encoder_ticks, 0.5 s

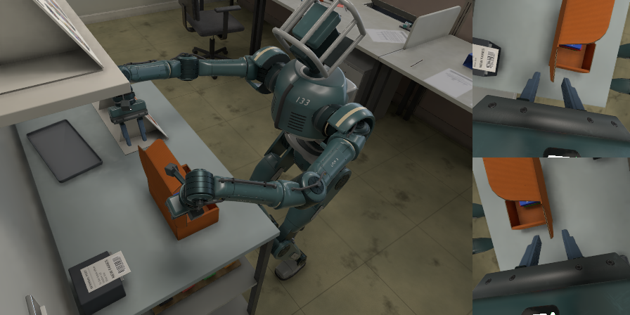R joints 93 23 -69 46 99 -97 -63, 618 -162 216, 1 41 -91, 100 -1 0, 41. L joints 90 23 -60 46 92 -101 -65, 617 173 217, 1 -43 -90, -100 1 -1, 42. Torso joints 322. Base. Camera 854 702 983, -43 -57 -70, -83 55 7
3107,2313,1258,2572,3178,943,1327,41,3067,2312,1368,2575,3096,900,1308,42,322,0,0,2048

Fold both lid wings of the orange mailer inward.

3071,2323,1259,2623,3165,983,1349,41,3029,2316,1369,2616,3085,935,1325,42,322,0,0,2048
